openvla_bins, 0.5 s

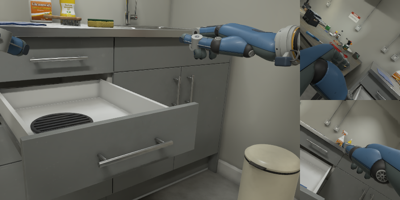R 162 -77 777, -44 56 70, -43 -82 38, 0, tips 106 152 127, 41 129 167, 9 135 177, -23 126 169. L -296 -94 406, 1 1 100, 99 14 -1, 154, tips 26 17 196, 37 -167 199, 7 -168 200, -22 -169 194. Camera 324, 5 -96 -28

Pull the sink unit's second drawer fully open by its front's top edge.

done
